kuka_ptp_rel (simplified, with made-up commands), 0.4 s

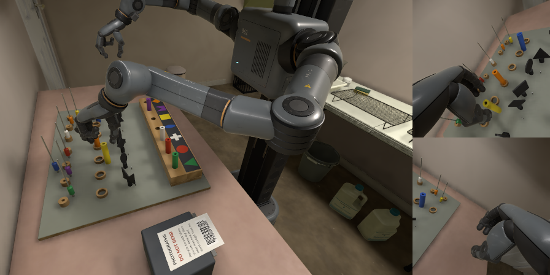R joints 27 96 -21 102 -98 59 -153, 558 -368 1021, 0 1 -100, 99 -10 0, 34, tips 16 21 123, 26 72 124, 6 73 125, -13 40 67. L joints 60 51 -62 101 57 -57 33, 648 73 928, 0 0 -100, -86 52 0, 39, tips 17 -19 123, 26 -74 124, 6 -74 125, -13 -40 66. Torso joints 625. Base. Camera 621 606 1315, -40 -69 -60, -90 43 10

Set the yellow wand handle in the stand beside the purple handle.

R: GRIP(34.8)
L: PTP_REL {A1 -1.26, A2 -0.78, A3 -0.70, A4 -0.88, A5 -1.58, A6 1.35, A7 0.09}
L: GRIP(28.8)
L: SET_thumb({thumb_x -0.1, thumb_y -5.1, thumb_z 0.0})
L: SET_index({index_x -0.4, index_y 4.9, index_z 0.0})
L: SET_middle({middle_x 0.0, middle_y 5.8, middle_z 0.0})
